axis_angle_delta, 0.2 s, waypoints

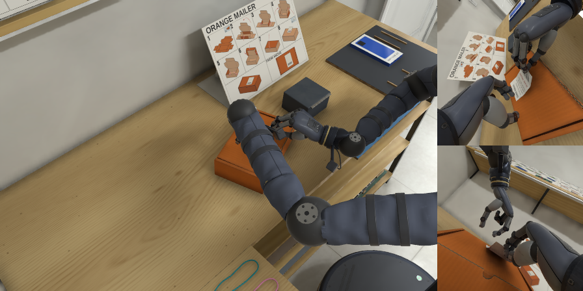R 566 -51 970, 82 5 -56, 56 3 83, 0, tips 15 40 124, 23 51 125, 7 50 126, -10 43 56, -22 42 51. L 641 15 982, 24 2 -97, -7 100 0, 34, tips 15 -22 124, 24 -71 125, 6 -71 125, -10 -40 66, -21 -40 59. Base. Camera 347 742 1855, 29 -58 -76, -89 -45 0

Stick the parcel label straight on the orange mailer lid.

right position: -0.9 0.0 -2.8; rotation: -0.11 0.99 0.00 7.5; thumb: -0.1 1.7 -0.7; index: -0.2 -0.8 -0.4; middle: -0.1 -0.9 -0.5; ring: 0.0 0.0 0.0; little: 0.0 0.0 0.0
left position: 0.6 -5.6 -0.8; rotation: -0.10 -0.40 -0.91 0.5; gripper: 3.3; thumb: 0.0 0.0 0.0; index: 0.0 0.0 0.0; middle: 0.0 0.0 0.0; ring: 0.0 0.0 0.0; little: 0.0 0.0 0.0
base: 0.0 0.0 0.0
